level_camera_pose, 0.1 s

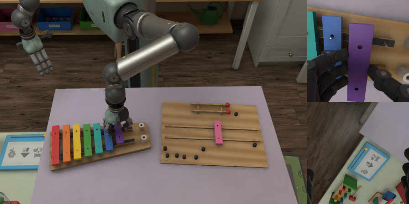R -508 1006 1023, 0 100 0, 63 0 -78, 126, tips 0 -75 145, 23 74 147, 0 74 147, -23 74 147. L -140 1114 734, -3 100 -1, 98 3 18, 25, tips 0 22 145, 23 -21 147, 0 -21 146, -23 -20 147. Base. Camera 1210, 0 79 62, 100 -1 0
R373751506500600500563500422126t500500500i500500500m500500500r500500500 L465779433497600499598503518025t500500500i500500500m500500500r500500500 B500500500

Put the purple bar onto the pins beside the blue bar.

L464779433496600499598504518010t500488496i500507498m500507498r500508498
